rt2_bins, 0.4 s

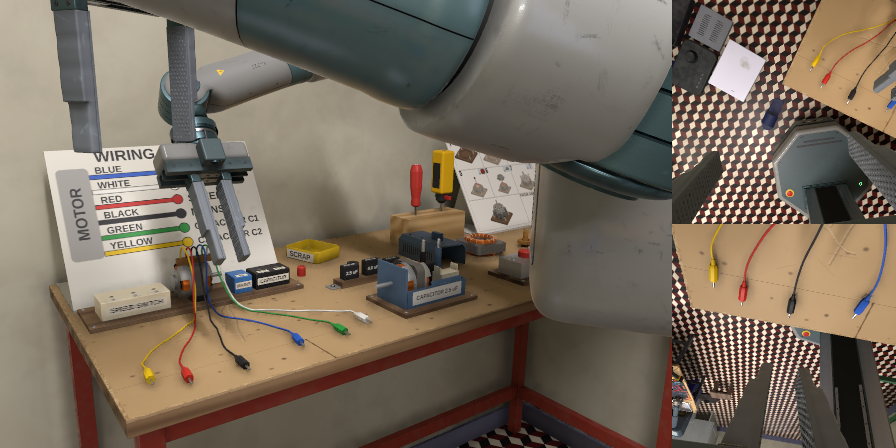R 528 -42 957, -50 34 -79, -53 -84 -3, 25. L 501 149 1132, 0 0 -100, 0 -100 0, 128. Base. Camera 100 611 1174, 37 -90 -22, -92 -38 0

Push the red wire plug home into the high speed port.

0 144 168 73 135 149 112 206 128 128 128 128 128 128 0 128 128 128
